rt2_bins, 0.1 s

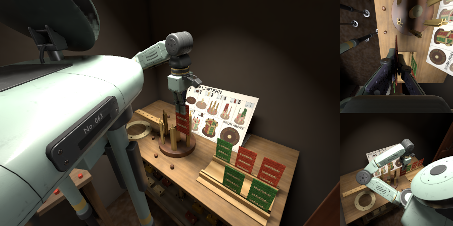R 390 -244 314, 0 -1 -100, 86 -51 0, 3. Base. Camera -148 -327 631, 83 21 -52, 20 -98 -7

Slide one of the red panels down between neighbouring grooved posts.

0 137 141 136 128 128 128 255 128 128 128
